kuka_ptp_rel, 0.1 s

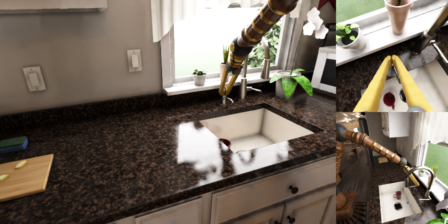R joints 11 26 99 -4 23 6, 1001 -200 304, 53 -13 -84, -24 -97 0, 0. Camera 20 468 696, 87 -29 -41, -33 -94 -3

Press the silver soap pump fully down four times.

GRIP(0.1)
